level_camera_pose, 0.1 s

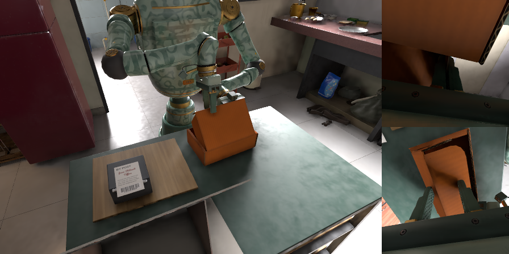R 62 417 654, 9 97 -24, -37 26 89, 43. L 204 478 689, 44 8 -90, 90 2 44, 2. Base. Camera 1412, -1 61 79, 100 2 0
R515604414509597476463526589043 L551620422544508410590502544002 B500500500

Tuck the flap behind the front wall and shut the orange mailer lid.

R516606413511595470464532587043 L550619422543509410590503543000
